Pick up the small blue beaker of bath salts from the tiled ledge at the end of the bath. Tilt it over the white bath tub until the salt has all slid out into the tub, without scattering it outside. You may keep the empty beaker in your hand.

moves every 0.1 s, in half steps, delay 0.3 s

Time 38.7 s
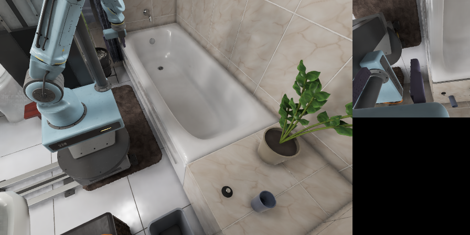C552 R431629468500600500590500544072e433530402

hold
B500500506
B500500521
B500500538
B500500546
B500500542
B500500527
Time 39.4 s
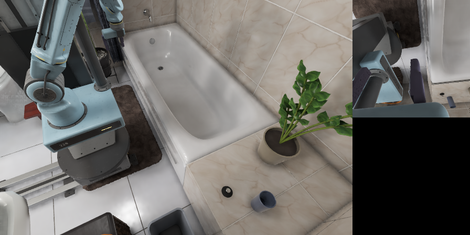C552 R427629470500600500588500548072e432530404

hold
hold
hold
hold
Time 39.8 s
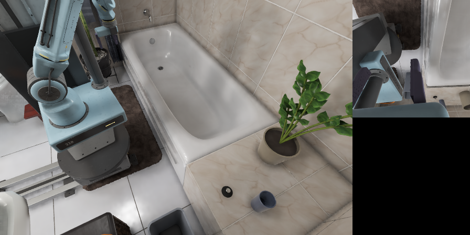C552 R418629475500600500582500557072e430530410

hold
R500502500
R500508500e500508500
R500518500e500518500
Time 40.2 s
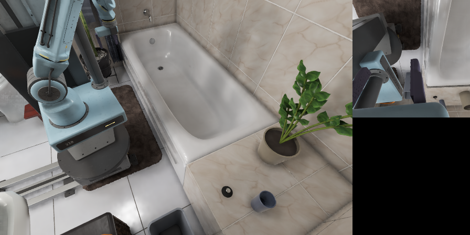C552 R418629475500600500583500556072e430530410

R500526500e499528498
R500534500e499536498
R500544500e500542500
R500552500e502546504
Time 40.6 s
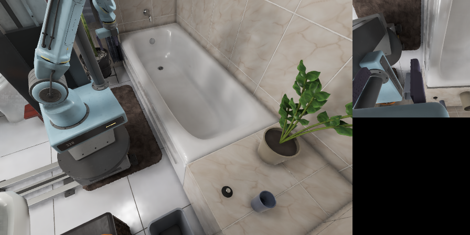C552 R418631475500600500583500556072e430532411

R500552500e503546505
R500544500e501542502
R500540500e500540500
R500542500e500540500
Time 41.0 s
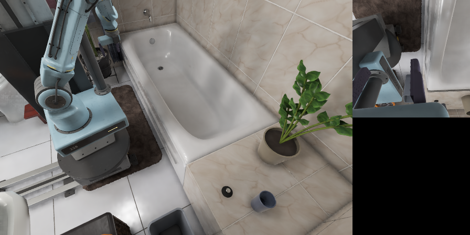C552 R418642475500600500583500556072e430541411

R500540500e500540500
R500540500e500540500
R500538500e499540498
R500540500e500542500
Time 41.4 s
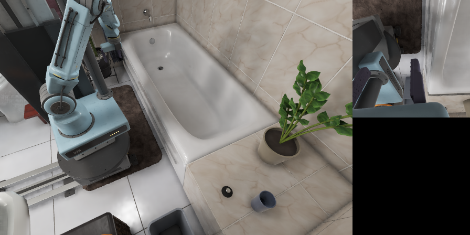C552 R418651475500600500583500556072e430550411

R500540500e500540500
R500538500e500540500
R500540500e500540500
R500540500e500540500
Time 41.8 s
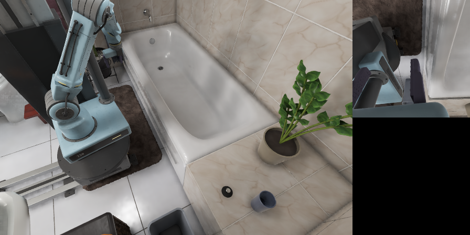C552 R418659475500600500583500556072e430559411

R500542500e500540500
R500542500e500542500
R500540500e500542500
R500538500e499540498
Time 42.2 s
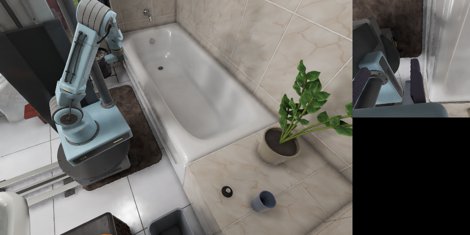C552 R418667475500600500583500556072e430567411

R500540500e499540498
R500542500e500542500
R500544500e501544502
R500540500e500540500
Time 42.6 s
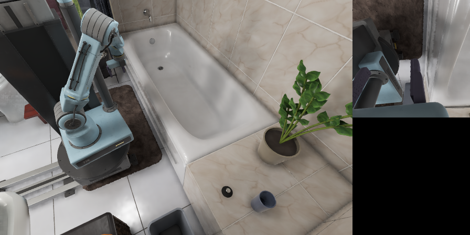C552 R418677475500600500583500556072e430576411

R500536500e499538498
R500530500e497536495
R500520500e497528495
R500510500e498514496
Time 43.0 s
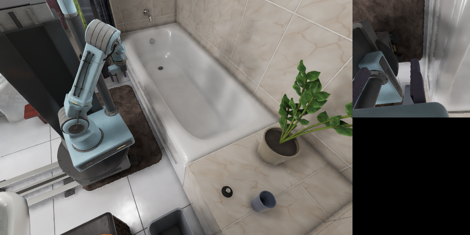C552 R418686475500600500583500556072e430585411

hold
hold
hold
R504502495
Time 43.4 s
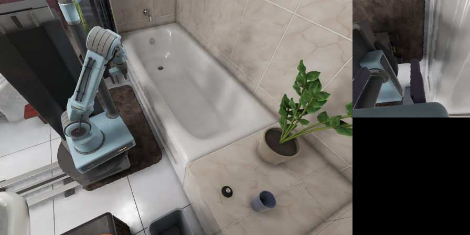C552 R418690475500600500583500556072e430591410

R509500488500502500500
R517500477500506500500
R527500465500508500500
R540498451500510500500
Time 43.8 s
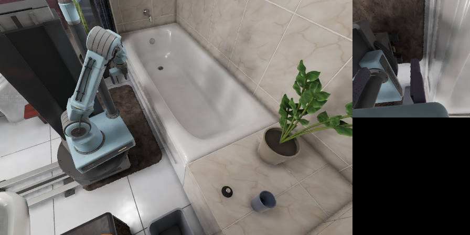C552 R419690475500600500583500556072e430591410

R548498442501512502500
R558498430503516501500e504484436
R567498418503520501500e502482428
R577498406504524503500e496482420
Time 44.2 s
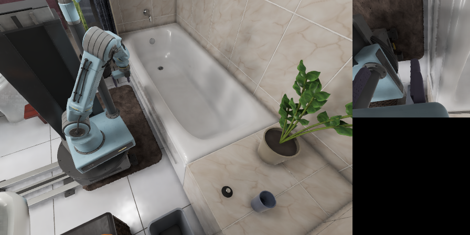C552 R426689466500600500586500551072e430588404

R583498401505526502500e494484417
R584498398507528501500e494488417
R584496398508530502500
R584496398511532503500
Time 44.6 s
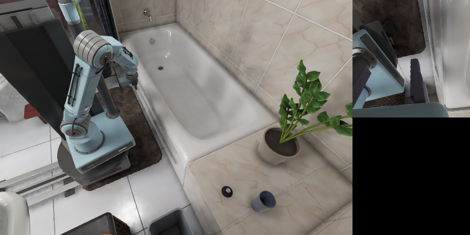C552 R441689447499600503593500536072e430584388

R585498397513532502500
R585498397512534501500e499508419
R584496400513536500500
R586496399515536499500
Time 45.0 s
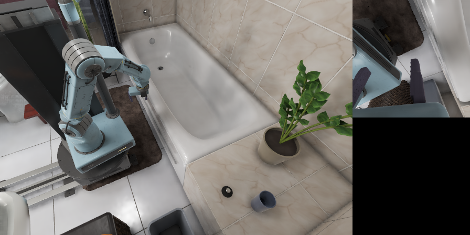C552 R459688425498599511599500514072e428582370

R586496399517536498500
R586498399519538497500e503526417
R586496399519540494500e502530415
R586496399521542493500
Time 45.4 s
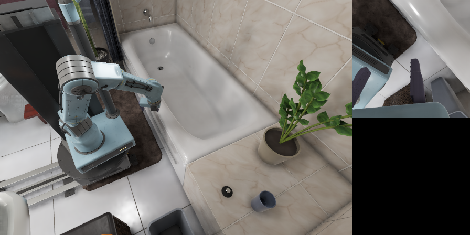C552 R477687403503598522599500488072e428585353

R588496398522544490500
R590496397523544488500
R589494400521544484500e497540431
R590494397522546481500
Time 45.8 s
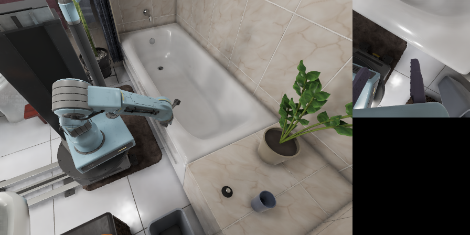C552 R493686384513594533592500462072e429591335

R592494396523548479500
R592494393521550475500
R591492394519552472500
R589490395516552471500
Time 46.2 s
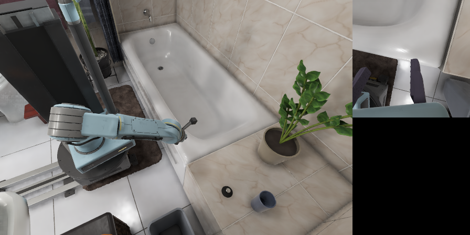C552 R515685359539583540571500430072e428600321

R591492394514552467500
R591492394512554464500
R589490395509554461500
R583490401505552463500e542536502
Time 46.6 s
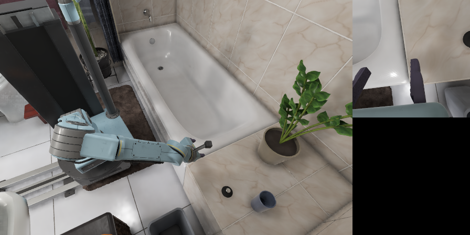C552 R535683335568568529539500408072e429608312

R573490408502548465500e548532513
R565488422498544467500e548532517
R556492431495540471500e548534517
R547492443494534476500e545534516
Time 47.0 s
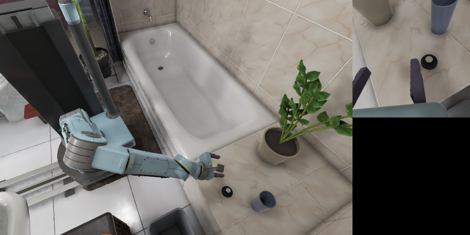C552 R551682314588548505505500400072e436617309

R538492452494528481500e541532517
R531494465495522482500e534528516
R525496475495518487500
R518496483497512490500
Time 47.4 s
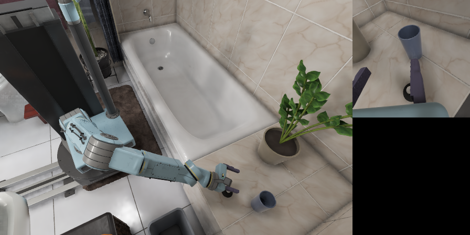C552 R563680298593529477476500403072e445624311

R511496492497506495500
hold
hold
hold
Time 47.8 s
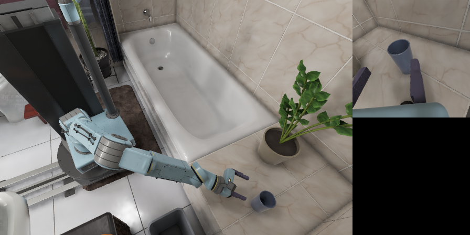C552 R569679291591519463463500407072e451629314

R501500502
hold
R501500502
R501500502
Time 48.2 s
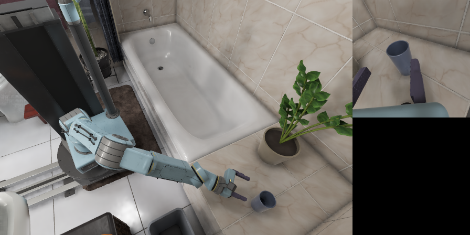C552 R569679291591518462462500408072e452630314

hold
hold
R510512497
R522526495
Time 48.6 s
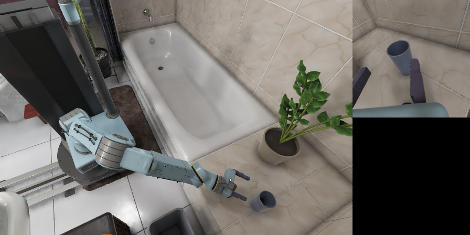C552 R569679291591518462462500408072e452630314

R535542490502502499500
R547548486
R552552483
R552544483
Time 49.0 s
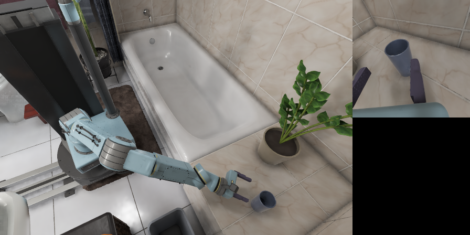C552 R572683290591518462462500408072e454633315

R551536481
R548526483
R540518485
R532512487
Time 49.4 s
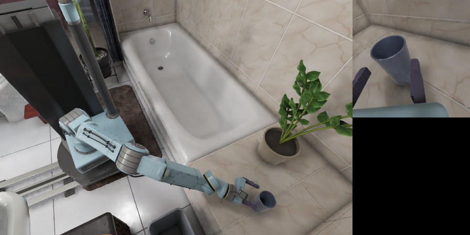C552 R584693286591518462461501408072e463649318

R520506491
R512502498499500498460
R507500501499500498460
R505502504500500500460
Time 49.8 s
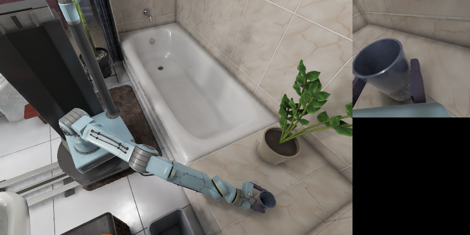C552 R592697283591518462461500408072e470665325

R502500504500500500490
R501500502500500500490
R500500500500500500490
hold
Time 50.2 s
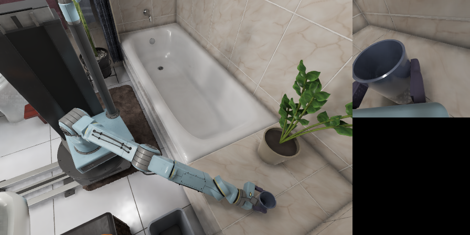C552 R593697283591517461461500408064e472669327

hold
hold
hold
hold
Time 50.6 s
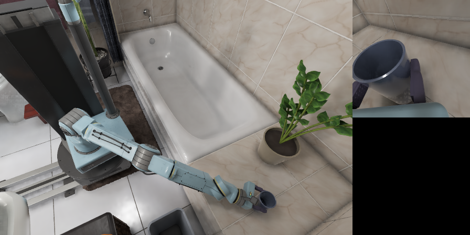C552 R593697283591517462461500408064e472669327

R499500498
hold
hold
R499490498
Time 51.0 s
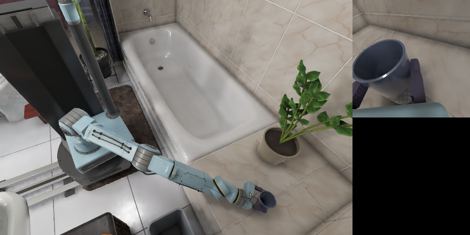C552 R593697283591517462461500408064e472669327

R497478499499498503500
R495456503
R491444505
R484438509
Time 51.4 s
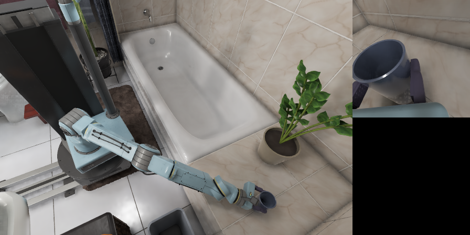C552 R593696283591517462461500408064e471668327

R478442510
R479456507
R483474507e488458495
R491488505e494476501
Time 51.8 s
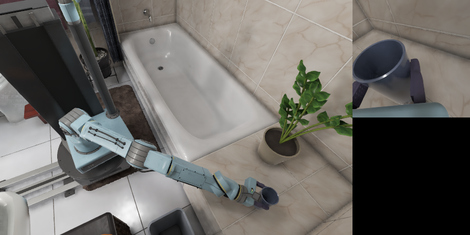C552 R590684284591518462462499408064e469656325

hold
hold
R500498500
R501498502
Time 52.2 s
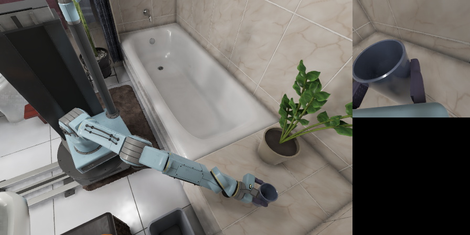C552 R587680286591518462462499408064e466646324

R501498511501498497500
R502498524
R501500545501496497500
R501498570500492500500
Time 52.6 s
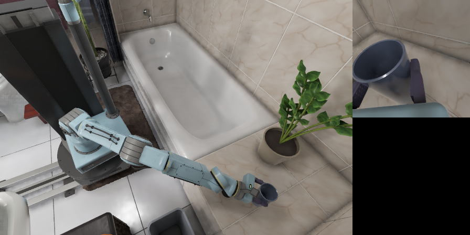C552 R588679286591518462462499408064e466646324

R500500593500488500500
R500498614500484500500
R500500630500482500500e503468526
R497498642500480500500e505468534
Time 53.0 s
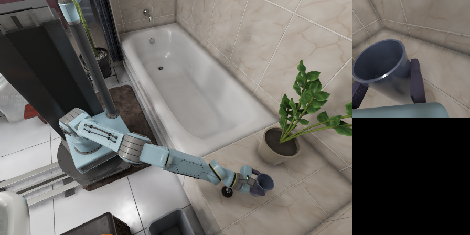C552 R588679298593517467466500406064e465643324

R494500644502480499500e505472534
R490500642502480499500
R487498639500480500500
R485500636500482500500
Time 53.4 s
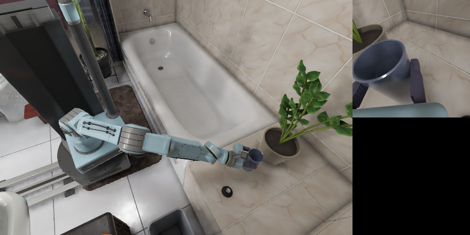C552 R587680327596517480480500402064e465636330

R483502637500480500500
R480504636500480500500e511488542
R478508632500480500500e512492543
R476514631500480500500e516500542
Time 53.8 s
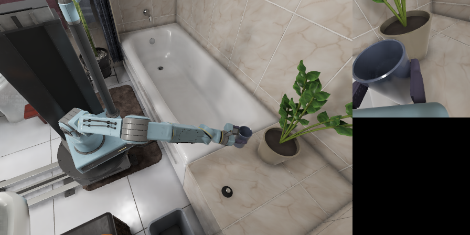C552 R585679353598517492492500400064e466631337

R473522626502482499500e516508537
R470522630502480499500e517512541
R469526628500480500500
R469524624500480500500
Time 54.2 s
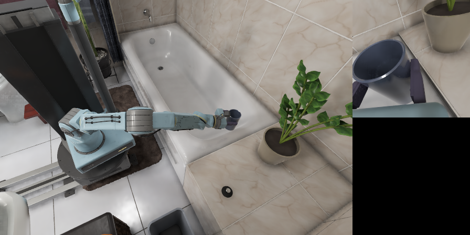C552 R580682382598517507507500400064e469630346

R466524618500480500500
R466518609500482500500
R468514597500484500500e510508544
R474510582500486500500
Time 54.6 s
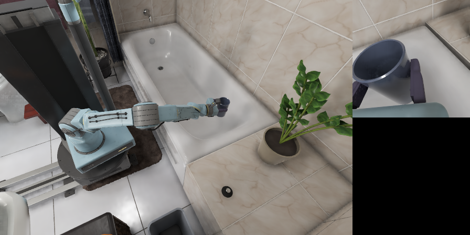C552 R573688413596517523523500403064e473633355

R478504564500490500500
R482502551501492502500
R489500533
R494500519502496499500
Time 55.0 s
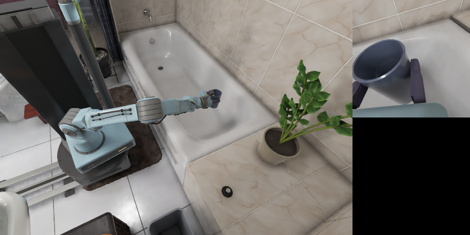C552 R567690431593517533533499406064e475635364

R498498508
hold
hold
R500500500
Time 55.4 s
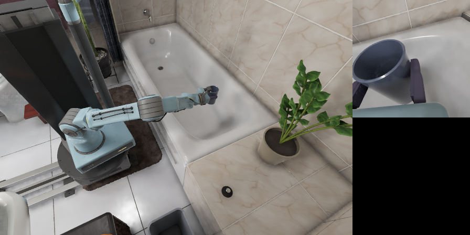C552 R564691439591517537537500407064e476636367

R500498500497500499500
R500494500484500495500
R498488501467500489500
R497482504445502478500
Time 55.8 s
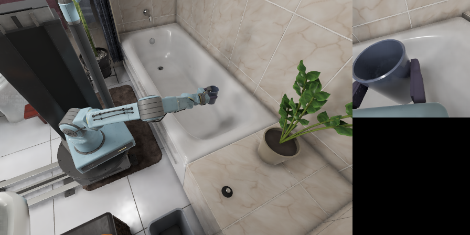C552 R564691439591517537538500407064e476636367

R497478506427502471500e476450577
R497474511416500466500e472452588
R496474514409500463500
R493478517407502462500
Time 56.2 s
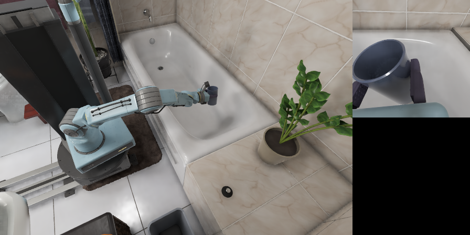C552 R564688439594516531535466413064e474631374

R491480521407502462500
R490484524410500464500
R492490523418500467500
R492496523427500469500e483508561
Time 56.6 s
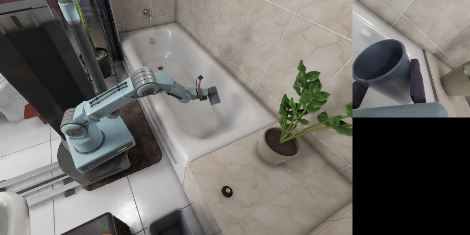C552 R563684442597510523521416449064e468623392

R493500520436502473500
R493500517447502478500
R495502512454500482500
R495502512458500482500
